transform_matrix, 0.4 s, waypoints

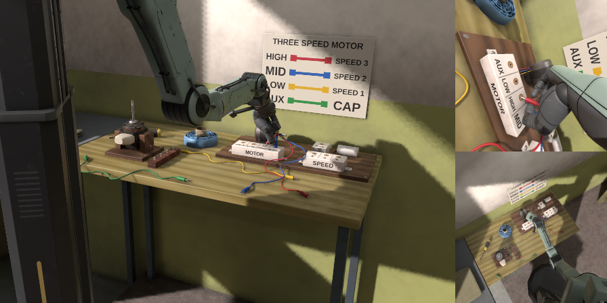R 526 476 859, 42 -13 -90, 17 98 -6, 8, tips 22 37 129, 24 76 130, 8 52 90, -13 49 80. Base. Camera 99 -926 1330, 18 93 -33, 98 -18 2
matrix: -0.891 0.172 0.421 0.526 0.127 0.983 -0.132 0.476 -0.436 -0.065 -0.897 0.859; gripper: 0.008; thumb: 0.022 0.037 0.129; index: 0.024 0.076 0.130; middle: 0.008 0.052 0.090; ring: -0.013 0.049 0.080
base: 0.000 0.000 0.000

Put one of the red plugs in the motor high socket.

matrix: -0.890 0.171 0.422 0.525 0.127 0.983 -0.132 0.476 -0.437 -0.064 -0.897 0.859; gripper: 0.000; thumb: 0.022 0.042 0.129; index: 0.025 0.071 0.130
